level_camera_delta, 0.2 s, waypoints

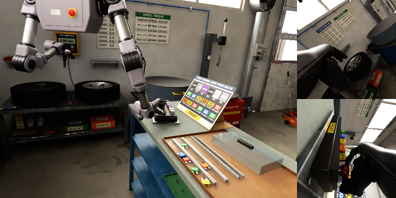R 139 436 1164, 89 43 16, 0 -34 94, 13, tips 15 26 108, 22 65 109, 5 45 62, -12 43 56, -28 40 51. L -627 198 1536, 0 88 48, -24 46 -85, 96, tips 15 12 123, 26 -105 124, 5 -106 125, -16 -106 122, -40 -102 103. Base. Camera 508, 2 29 96, 100 -5 0

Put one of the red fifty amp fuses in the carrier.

R501502500499500500501t500499500i500501500m500500500r500500501l500500501 L500500500 B500500500
